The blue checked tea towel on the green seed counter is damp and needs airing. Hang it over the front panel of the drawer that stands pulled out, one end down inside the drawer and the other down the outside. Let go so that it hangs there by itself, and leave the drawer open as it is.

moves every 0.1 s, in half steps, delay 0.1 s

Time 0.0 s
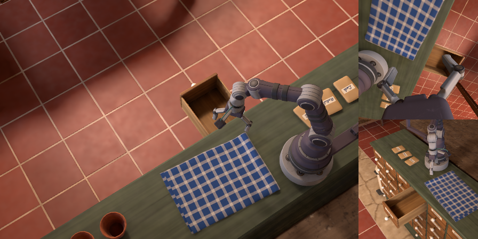C565 R531848404492599492408496538092e579788395

hold
R495506493497502503500
R488514481490508506500
R479528465483514513500
R470540450475520519500
R462548440471524522500
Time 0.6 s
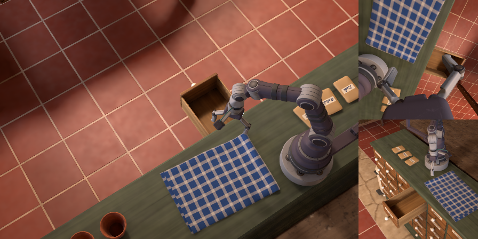C565 R530850402489599488409495541092e578788396

R459552434468526526500
R458554431465528527500
R458554431465528527500
R456554431465528527500
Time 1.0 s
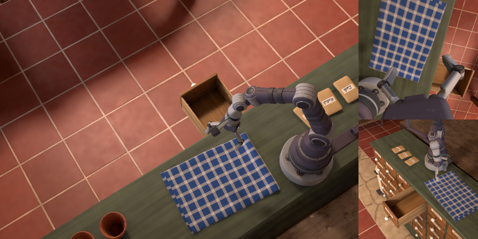C565 R524858393475594476416492554092e576790397

R456554431465528527500
R456554431465528527500
R458554431465528527500
R458554431465528527500
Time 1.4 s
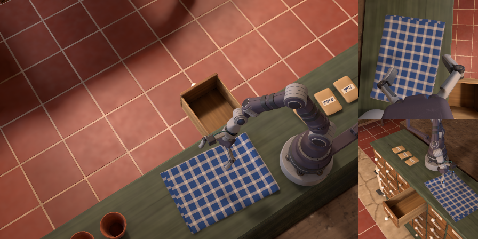C565 R517867382458583464426492567092e570794399

R457554433465530527500
R457556433468528526500
R460558438470526524500
R463566445475520519500
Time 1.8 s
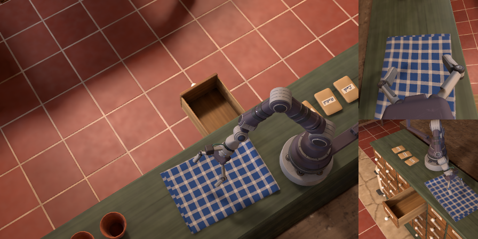C565 R510875371441569458438495578092e561802400

R466574458481516514500
R470574469488510510500
R478566479
R485550486
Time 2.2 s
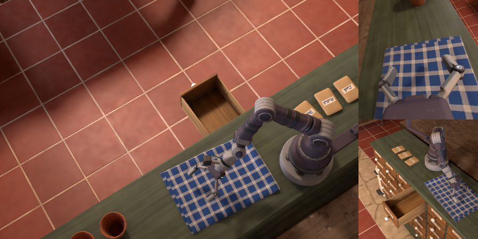C565 R504885364432559456446500584092e552816399

hold
hold
hold
hold
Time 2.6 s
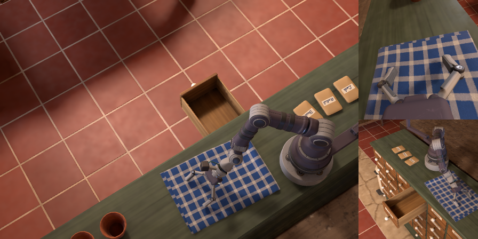C565 R503892362431557456447500585092e550823398

hold
R500504502
R500508502
R500512500
R500514500
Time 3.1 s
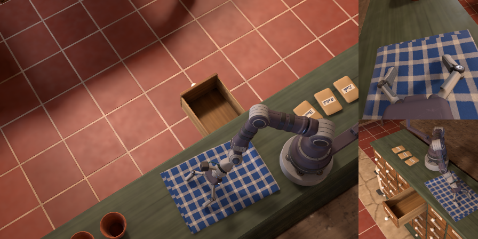C565 R502892362431557456447500585092e550824398

R500516500
R500516500e496512491
R500500500e500500500
hold
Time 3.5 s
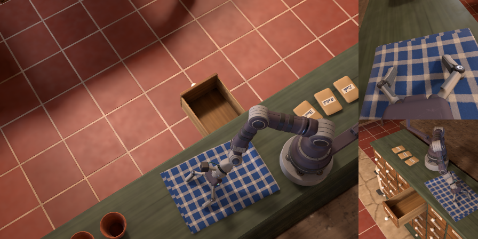C565 R502893362430557456447500585092e550825398

hold
hold
hold
hold
hold
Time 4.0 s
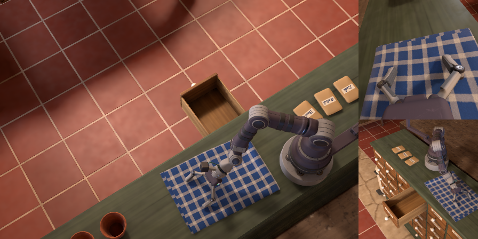C565 R502893362431557456447500585092e550824398

R500502500
R500504500500500500490
R500504500500500500490
R500504500500500500490
hold
R500506500500500498490
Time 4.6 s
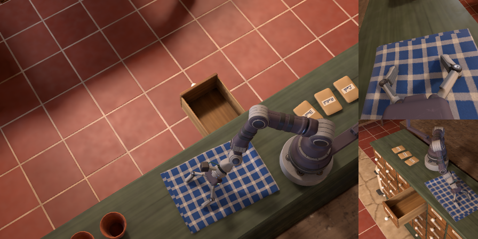C565 R502893362430557456447500585084e550824399

hold
R500508498
R500506498
R500506498500500500490
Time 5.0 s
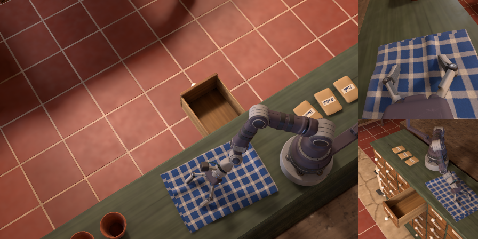C565 R502893362430557457447500585080e550824399

R500506498500500500490
R500506498500500500490
R500508500500500498490
R500508500
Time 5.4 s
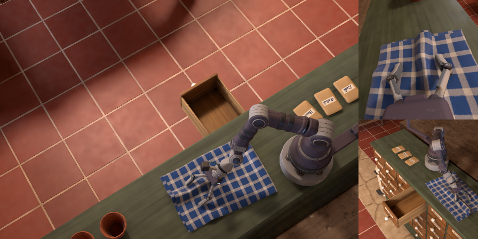C565 R502892362430557456447500585068e550823399

R500508500
R500506498500500498490
R502506498500500498490
R502506498500500498490
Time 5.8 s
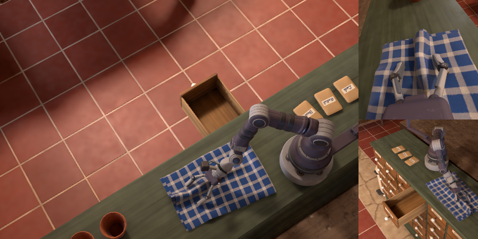C565 R502892362430557457447500585057e550823399

hold
R500506498500500498496
hold
R500506500500498498490
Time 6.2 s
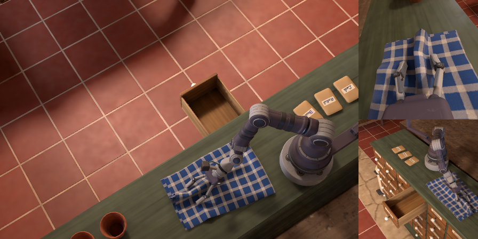C565 R502891362430557457447500585052e550823399

R500506500500498498490
R500506500500500498490
R500506498500500498492
hold
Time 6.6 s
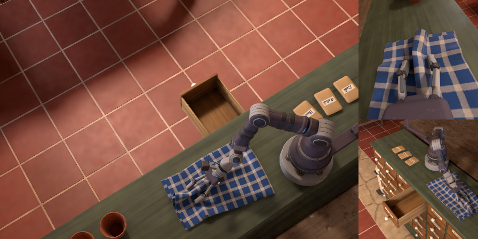C565 R502891363430556456447500585039e550823399

R500506498
R500504498500500498490
R500504498500500498490
R502506498500500498490
